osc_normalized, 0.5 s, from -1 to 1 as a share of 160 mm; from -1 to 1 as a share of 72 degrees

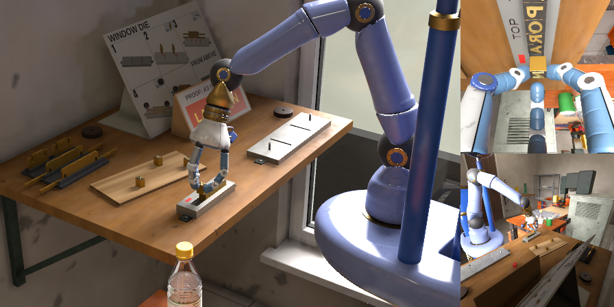R 371 355 66, -5 42 -91, -91 36 22, 16, tips 0 -16 147, 16 10 147, -11 6 144. Base. Camera -629 1480 911, 56 -69 -45, -77 -64 2

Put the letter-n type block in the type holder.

[0.012, 0.014, -0.082, -0.017, 0.010, -0.020, 0.99, 0.000, 0.000, 0.000, 0.000, 0.000, 0.000, 0.000, 0.000, 0.000, 0.000, 0.000, 0.000]
